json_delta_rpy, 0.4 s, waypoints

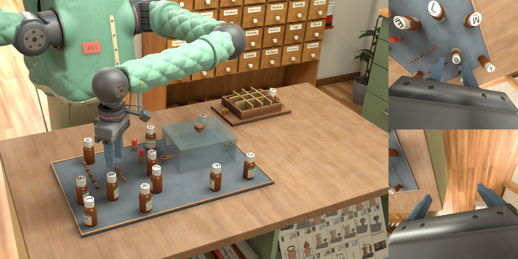R 598 -619 284, 0 0 -100, 0 -100 0, 110. L 774 -264 133, 1 0 -100, 63 -78 1, 40. Base. Camera 1794 -728 861, -71 50 -50, 56 83 4

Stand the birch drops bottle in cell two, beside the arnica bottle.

{"right": {"position": {"x": 0.1, "y": -0.1, "z": -0.3}}, "left": {"position": {"x": 3.6, "y": -14.4, "z": -13.6}, "rotation": {"roll": -0.1, "pitch": -0.2, "yaw": 0.0}}}
